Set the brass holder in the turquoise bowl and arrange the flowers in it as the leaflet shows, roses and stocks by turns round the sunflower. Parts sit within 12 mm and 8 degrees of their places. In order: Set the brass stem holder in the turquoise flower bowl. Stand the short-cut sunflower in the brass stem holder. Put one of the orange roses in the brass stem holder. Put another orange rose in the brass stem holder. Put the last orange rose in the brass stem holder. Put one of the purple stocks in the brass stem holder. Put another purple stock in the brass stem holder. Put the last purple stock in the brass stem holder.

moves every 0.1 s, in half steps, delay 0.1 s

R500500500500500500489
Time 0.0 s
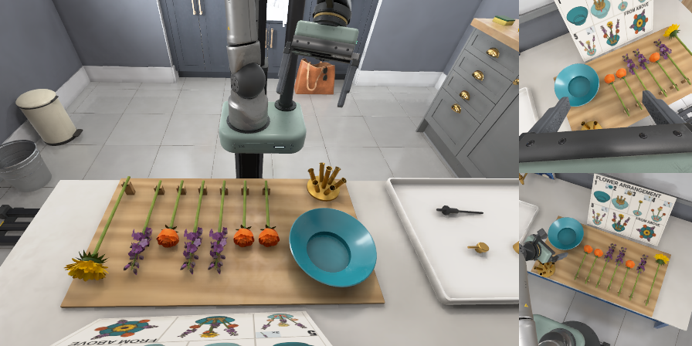C546 R525566365478578442406499535110e484509470

R505510504501506496500
R513528512503516488489
R516542515506526479500
R517548516509534471489
R520556515512542466500
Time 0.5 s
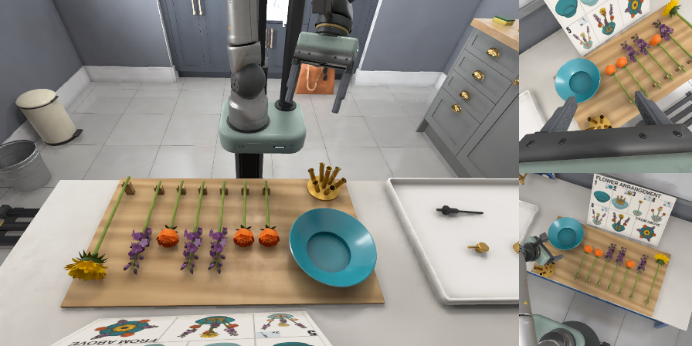C546 R528575368480584449415511552077e486509468

R521564517514550460489
R521566517515554457500
R524566516513556456488
R526568515515558457500
R531566515517558457489
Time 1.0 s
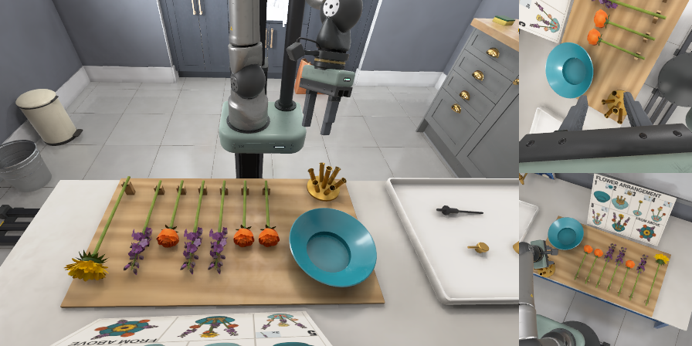C546 R535593372495595469462527589054e490508462

R533564515516558459500
R535560516516558461489
R533558515515558463500
R532554513515558463500
R529546509513552467500
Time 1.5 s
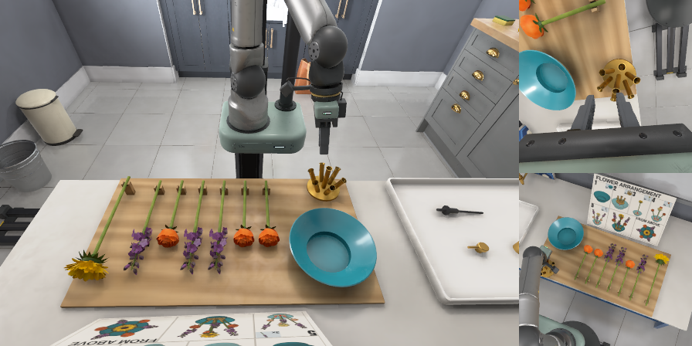C546 R544610376517596480526515595032e494508455

R523538507511542472500
R517534505509534478500
R513532501507526481500
R509522499504516489500
R502508501501506496500
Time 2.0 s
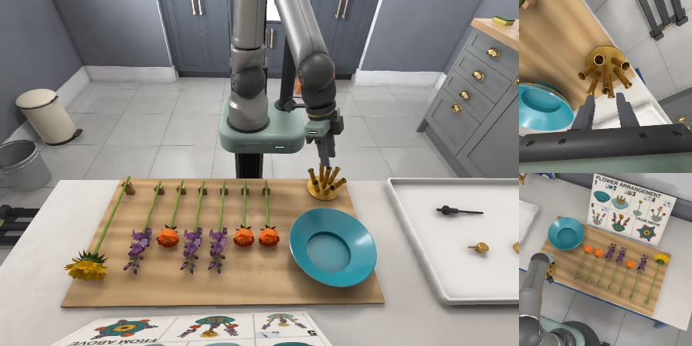C546 R549619377530593480555500583032e497509451

hold
hold
R503504499500500500500
R505522498
R509540495
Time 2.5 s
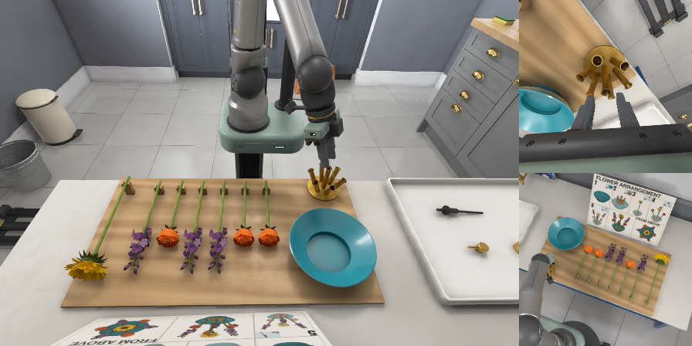C546 R549621377530593480556500583032e498509449

R511544494
R509540495
R506532496
R504524495
R503514499
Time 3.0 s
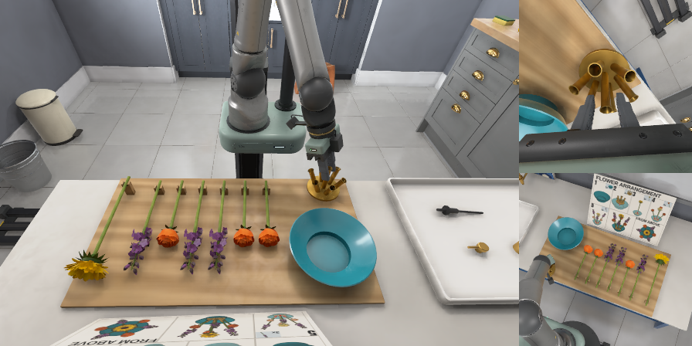C546 R552631375530593480556500583032e503510440

hold
hold
R500498500500500500468
hold
hold
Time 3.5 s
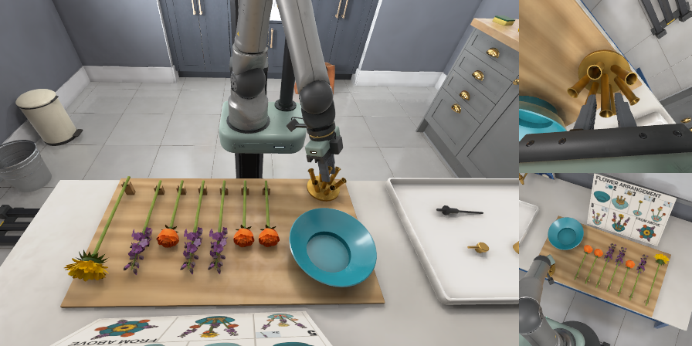C546 R552632375530593480556500583017e503511440

hold
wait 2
R501478496
R501456492500502500500
R499438476498510499500
R498430458498518499500
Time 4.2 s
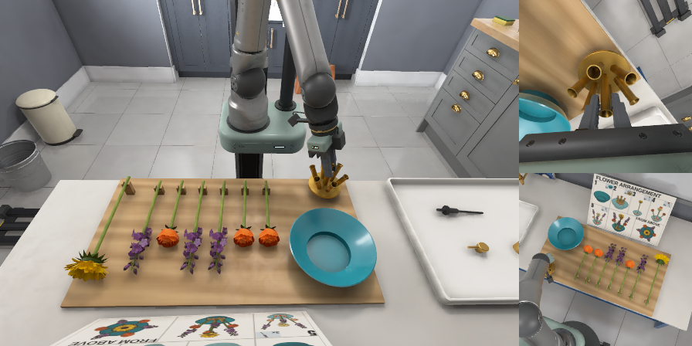C546 R552624373529593479559500581018e501510444

R495430433500526500500
R491436410498534499500
R486456395498540499500
R483474392499544497500
R483492392498540499500
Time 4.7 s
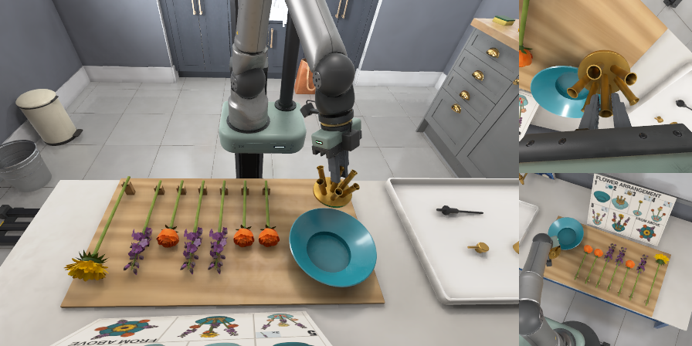C546 R549610348521593470582500557018e504511437

R483504398500534500500
R488510413498526499500e538526442
R488512428498520499500
R493514448498514499500
R495514459500508500500
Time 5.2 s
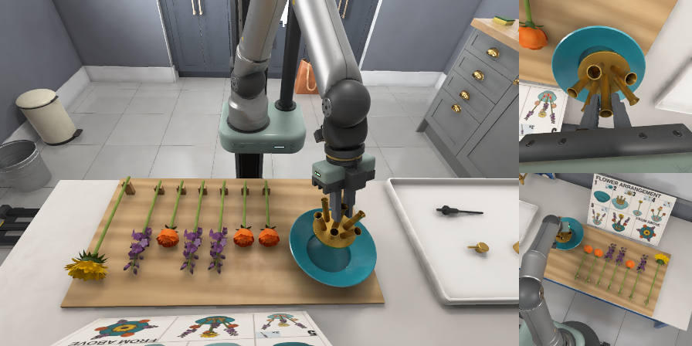C546 R545614325513593466593500536018e513518422

R498506478500504500500
hold
R499496502
hold
R499500502
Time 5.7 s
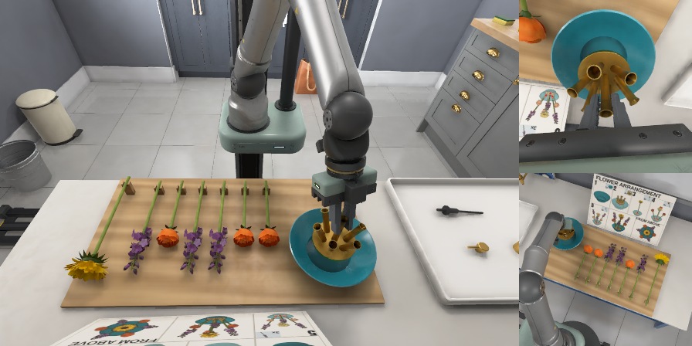C546 R545615322512593466594500534018e514519419

R499516504
R499534504
R499546502
R499546502
R499538502
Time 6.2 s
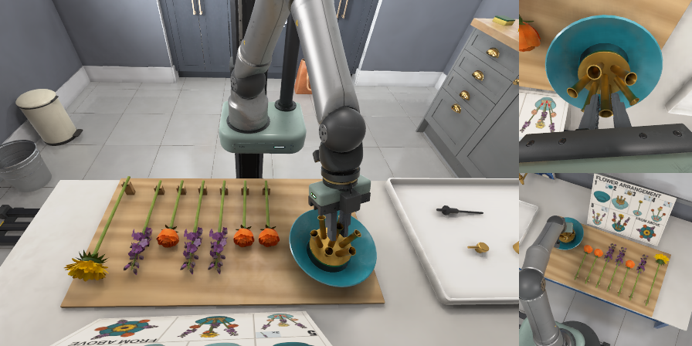C546 R544625323512593466594500534018e515521416

R499528502
R500518500
R500510500
R499502502
R499498502
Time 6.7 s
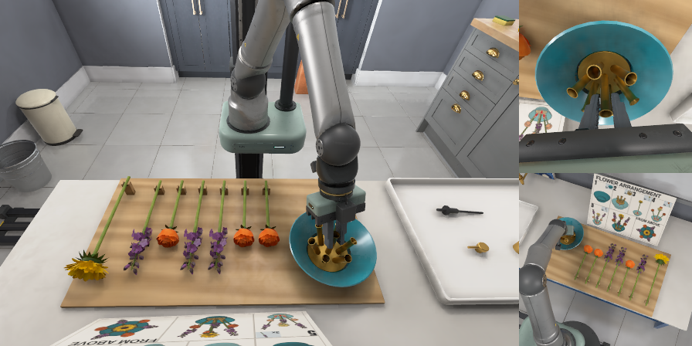C546 R544630323512593466594500534018e516523413

hold
hold
R500502500500500500514
hold
hold
hold
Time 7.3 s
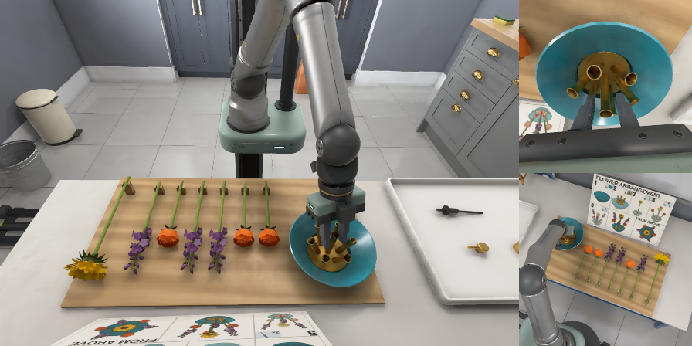C546 R544631323512593466594500534032e516523413

hold
hold
R498476506
R494452510
R473444508500502500500
R447450502501504503500
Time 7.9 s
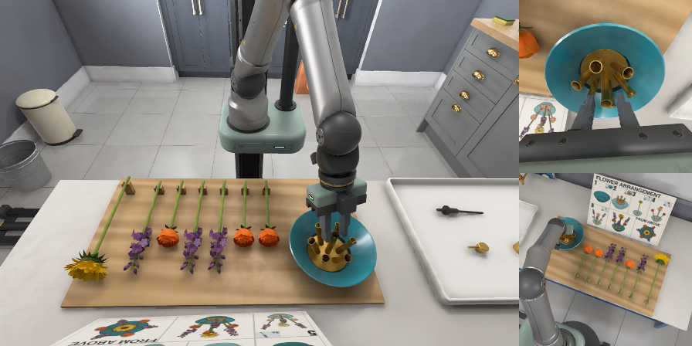C546 R542622324512593466594500533032e513520418

R413466495503506503500
R390488490502508505500
R379502486504510506500
R378504487504508506500
R376508487502508505500
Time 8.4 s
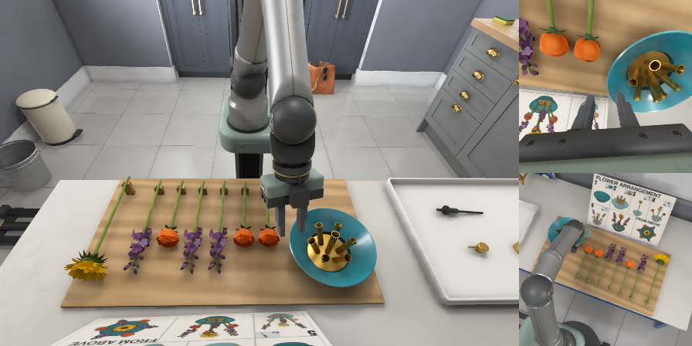C546 R512618322505595468596504527032e504517419

R377510489501508507500
R378512492503508508500
R376512493503510508500
R375512495501510509500
R376508497499508508500e475508481
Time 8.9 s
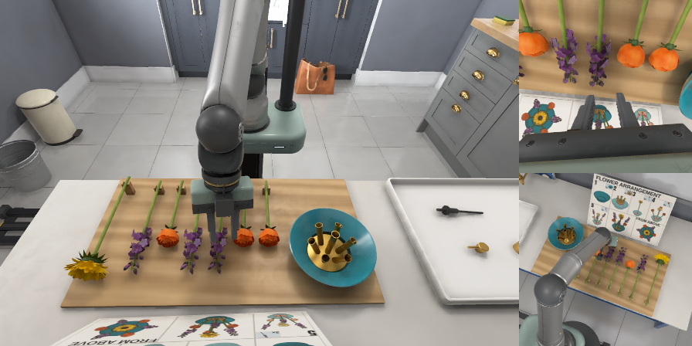C546 R477621320496595470598510518032e495519414

R376508502499508508500
R377508505499510508500
R377506506499510508500
R377506506499508508500
R379506507497508507500
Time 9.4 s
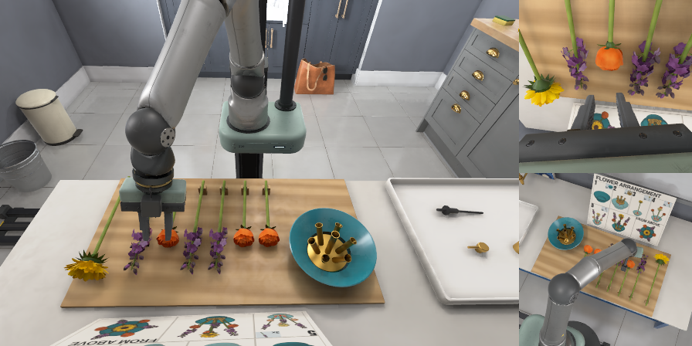C546 R442623321487594470598517510032e485522409

R384506509497508507500
R399508509497508507500
R418510506498508506500
R438514503499506504500
R454516501499504504500
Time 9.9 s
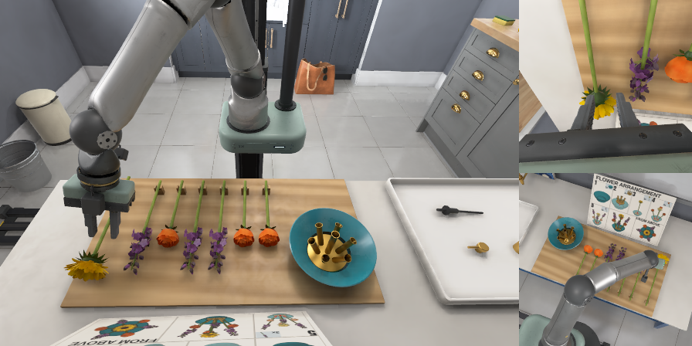C546 R417626323480593469597522503032e475527405

R476510501
hold
R500500500
hold
R498504499
R497520497
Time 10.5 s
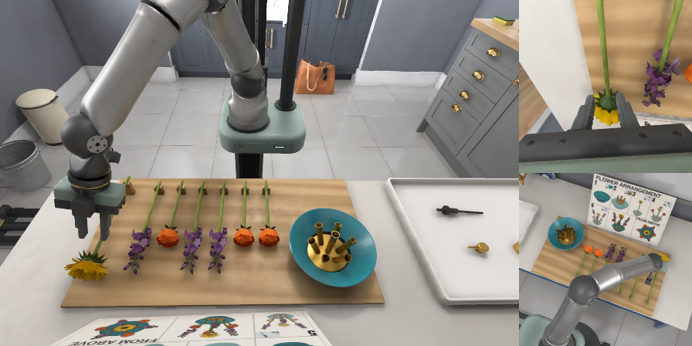C546 R413628323479593469597523502032e473528404

R494536493
R495538491
R497534492
R498528495
R497522497
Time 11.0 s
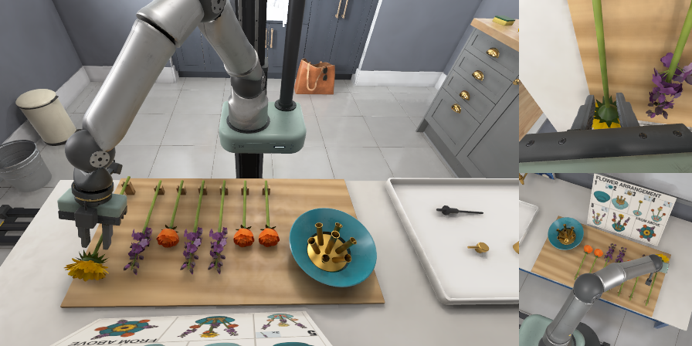C546 R412637321479593469597523502032e471532399

R499512497
hold
hold
R499500502500500500468
hold
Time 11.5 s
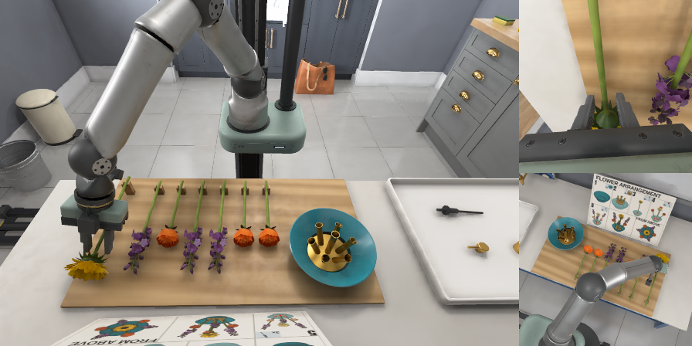C546 R412639321479593469597523502032e470533398

R500500500
hold
hold
hold
R505478498497500501500
R517456494493500501500
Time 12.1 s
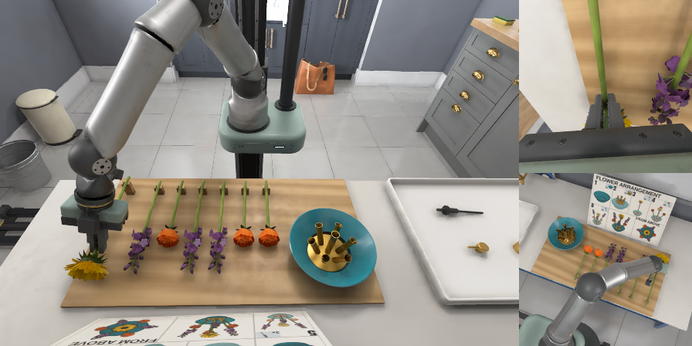C546 R412638321479592469597523502006e471532399

R541446489485500500500
R567448479478500500500
R590448474472500500500
R604448471468500500500
R606448472468500500500
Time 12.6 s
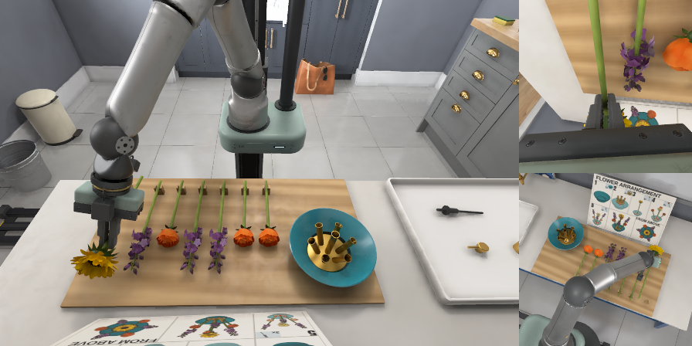C546 R429624316478584451597524497006e480522411

R609450471468498498500
R612450474468498498500
R610448478468498498500
R611448480467498497500
R612448485467498497500
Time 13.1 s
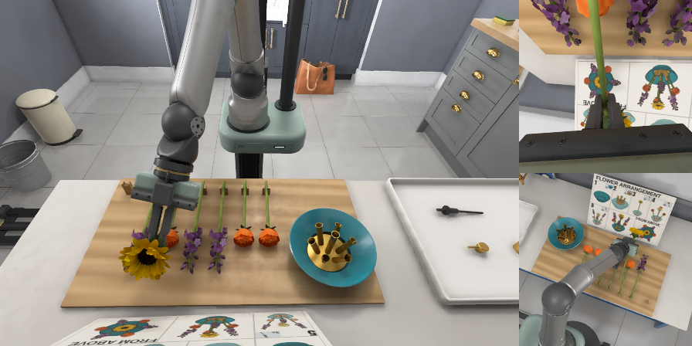C546 R460609309479565427597521491006e490515422

R613446492467496497500
R612444495465496497500
R610442501465496497500
R611440508465496497500
R609438514463496496500
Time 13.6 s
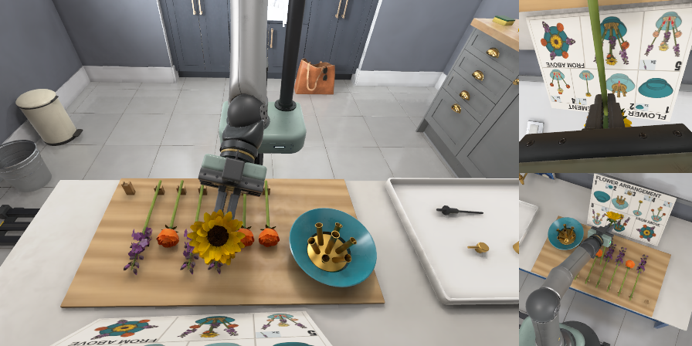C546 R492594307483538409598515488006e497512430

R607440519463494496500
R607440524461494495500
R607440528461494495500
R605442529460494497500
R599446531460496497500
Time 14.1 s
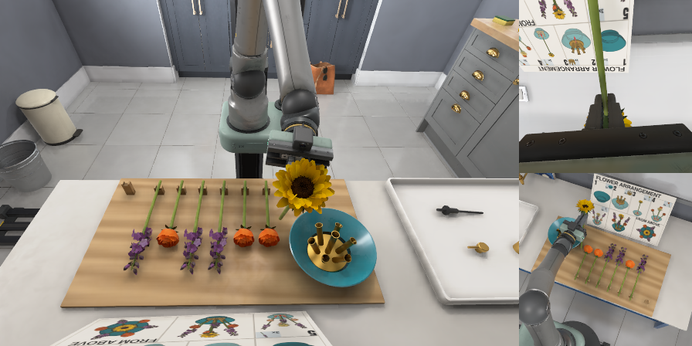C546 R522577314489503401599506490006e503512432

R588456529463496496500e526512472
R572464525467496497500
R552478516473498498500
R539490511477498497500
R519496506486498498500
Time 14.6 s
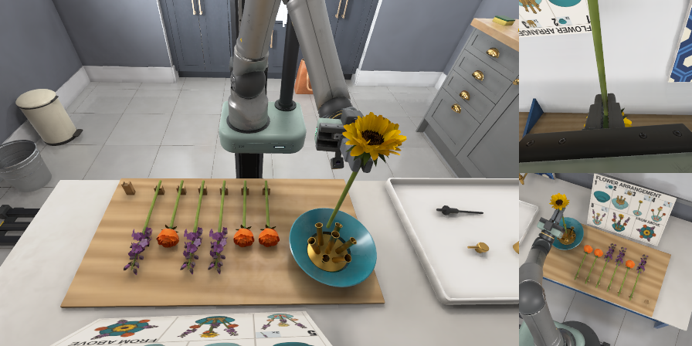C546 R542567320492473404600500491006e510516424

R506500502
hold
hold
hold
hold
R499502497501500503500
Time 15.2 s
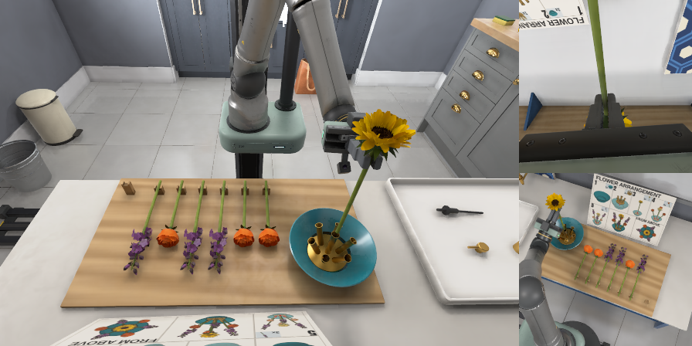C546 R544567321492469405600499492006e511517423

R499506497
R499512497502500501500
R500516500
R500524500
R500534500
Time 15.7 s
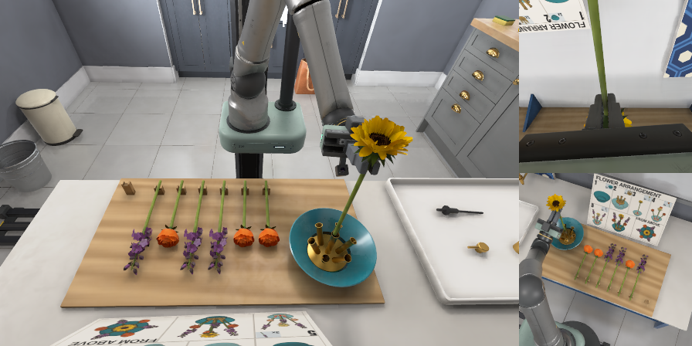C546 R543571321493470405600501492006e512518421

R500546500
R500552500
R500552500
R500546500
R500536500
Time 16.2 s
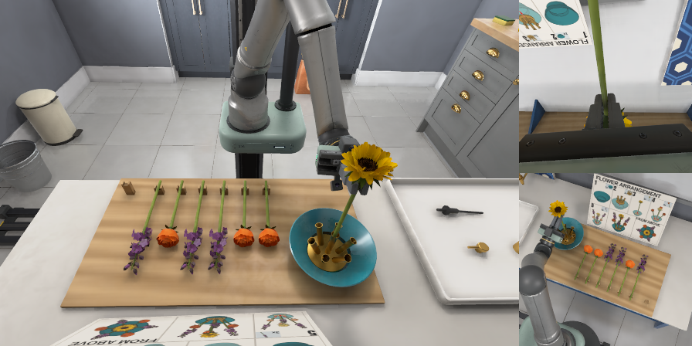C546 R543584321493470405600500492006e517524411

R500526500
R500512500
R500504500
hold
hold
R500500500500500500526
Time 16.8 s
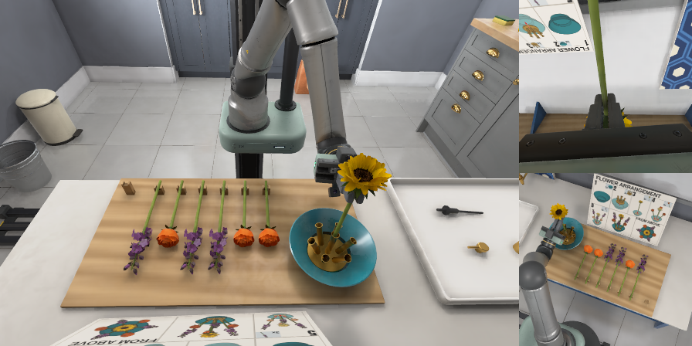C546 R543587321493470405600501492006e518526409

hold
hold
hold
hold
hold
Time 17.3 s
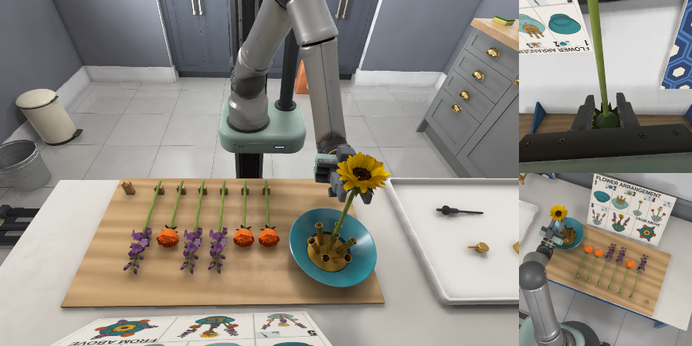C546 R543587321493470405600501492032e518526409

R501498524
R501498546504500501500
R501512541517496500500
R498532525533492498500
R492546514544488498500
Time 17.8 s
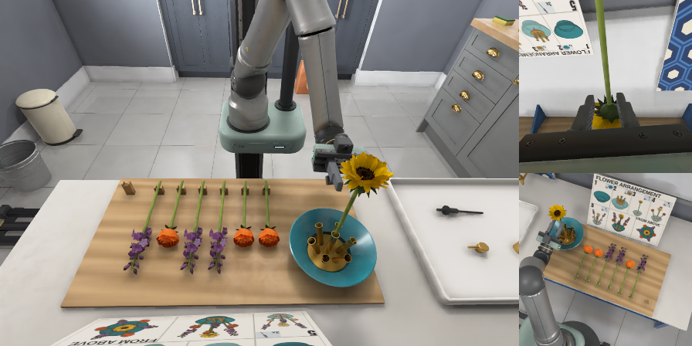C546 R543591329496483402600501496032e515521416

R488556508550484499500
R486562503552484499500
R486562503555484498500
R481560503555484498500
R477558504555486498500
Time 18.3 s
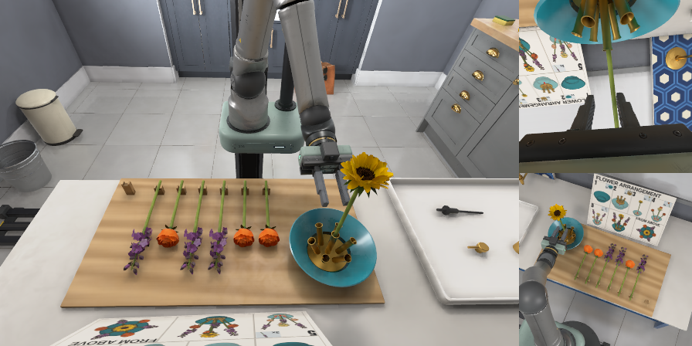C546 R539607330511531406599498511032e504514428

R474556505555488498500
R470554510556488499500
R466548514556490499500
R461542517556492499500
R457536521556496499500
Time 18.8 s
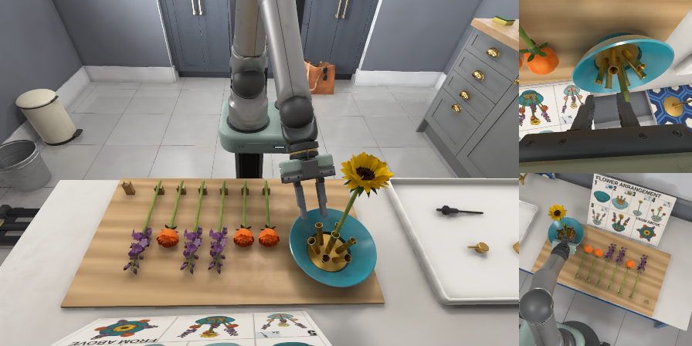C546 R531621333520574436598489517032e498513430

R455532527558498502500
R456524534557498503500
R453518537557498503500
R453516541557500503500
R457514543556500505500
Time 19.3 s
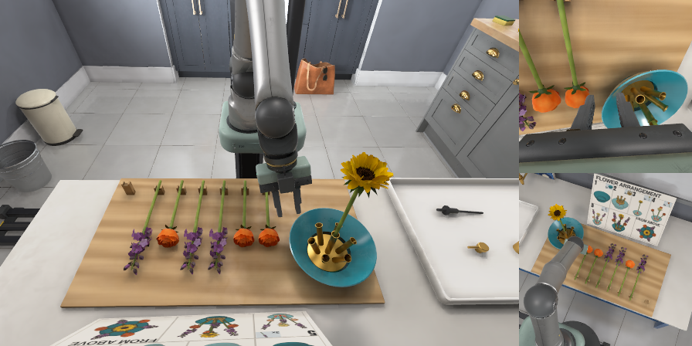C546 R518627342519597483598483510032e498515423

R459512544556498505500
R464512542554498505500
R472512536548500504500
R480512529540500503500
R487512523530498501500
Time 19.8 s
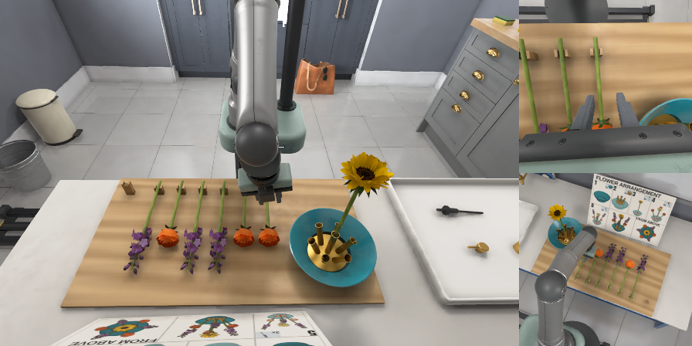C546 R509630353515594529599483503032e498522409

R493512517523498501500
hold
R499502502504500500500
hold
hold
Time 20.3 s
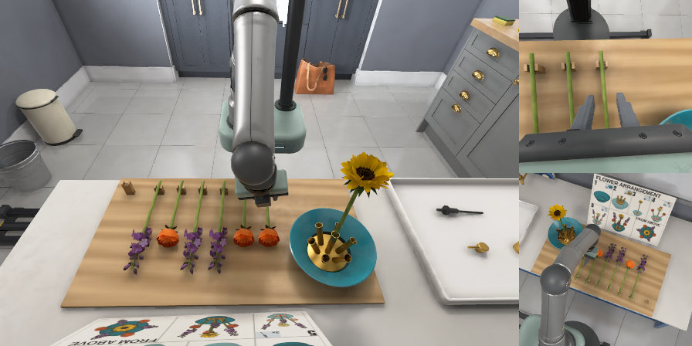C546 R507631355515591539599483502032e498525405

R502520505
R505538509
R505540509
R503534508
R501528507
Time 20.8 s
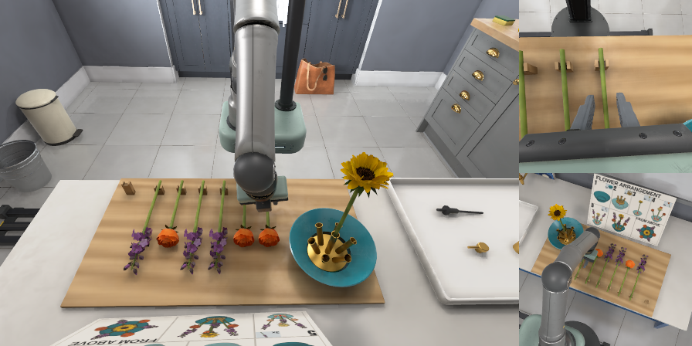C546 R508640357515591540599483502032e498527402

R501524507
hold
R500504500
hold
R500500500500500500468
hold
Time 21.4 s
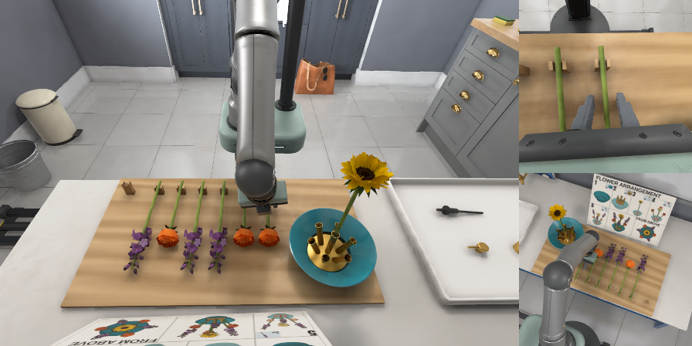C546 R509643358515591539599483502032e499528401

hold
hold
hold
hold
R501476496499498497500
R504450489494494493500
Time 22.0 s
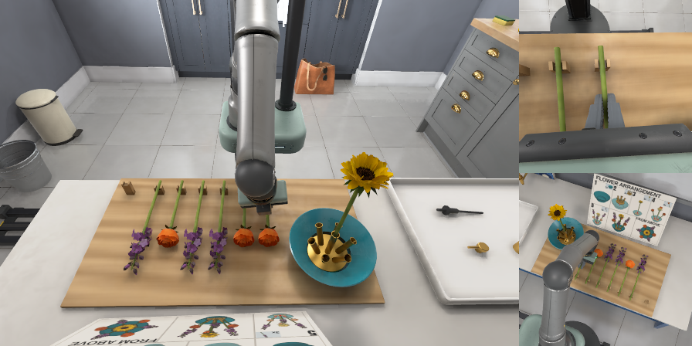C546 R509641357515591539598482502006e498527402

R513436468485486483500
R524430447479478472500
R534428421473472461500
R539430404469468455500
R545440393465466453500
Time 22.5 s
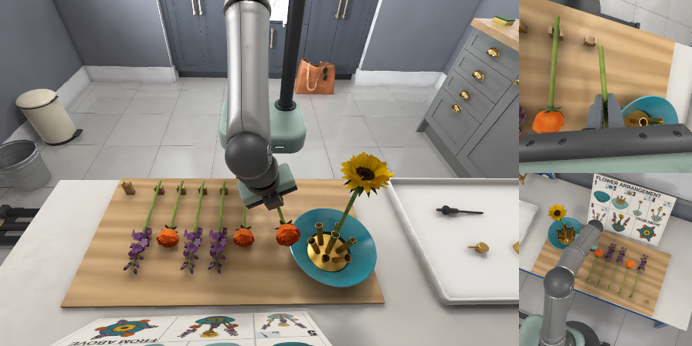C546 R516621340535591525586459530006e492524405

R554452392463464453500
R570464397460462454500
R585472403457462452500
R599480419456462454500
R606488439459464458500e500550451
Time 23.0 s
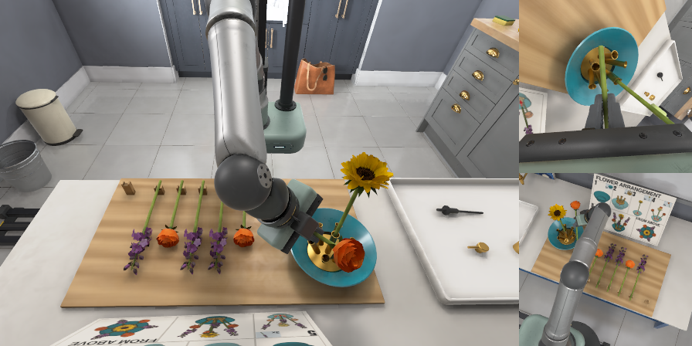C546 R536611313565575511545450574006e486536391

R601492459463468464500
R586496474470472468500
R563500489476478475500
R543504496481484482500
R522502500489492489500
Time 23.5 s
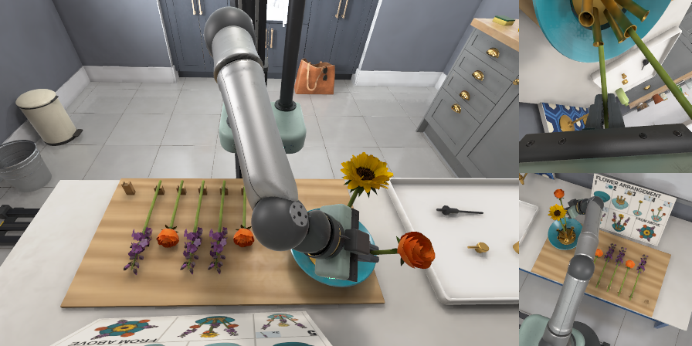C546 R557610306581558511512466593006e487546382

hold
hold
hold
R499512504
R497522507
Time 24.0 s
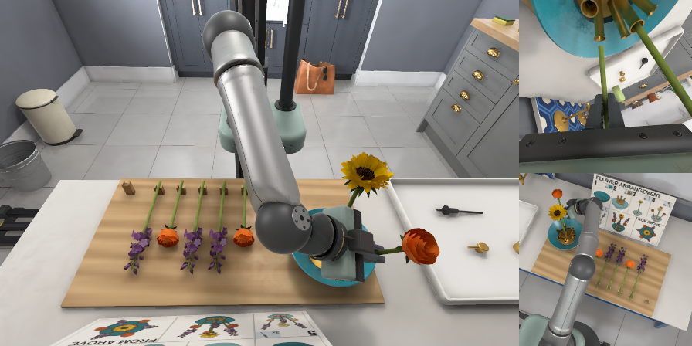C546 R557611307581557511511467594006e486546382

R494530509
R493532512
R491538516
R490540515
R490536513
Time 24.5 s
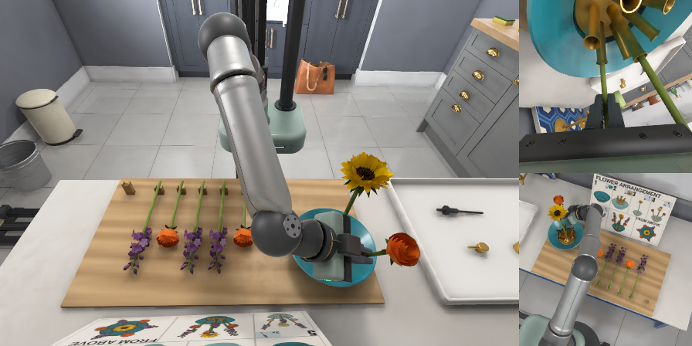C546 R555621310581557511511467594006e484547382

R494526510
R498514506
hold
hold
hold
R500500500500498500526
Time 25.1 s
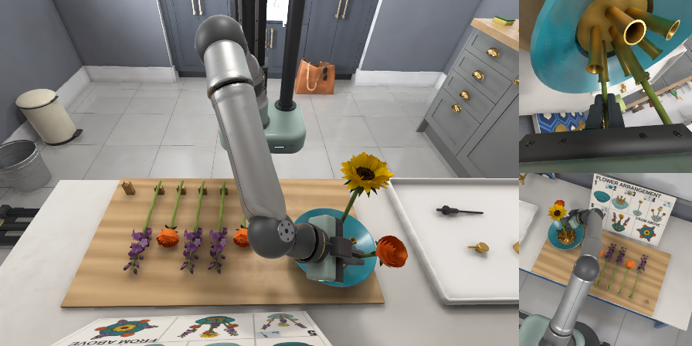C546 R554625312581557511511467594006e483548381

hold
hold
hold
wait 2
R476494501
R448488501504502501500
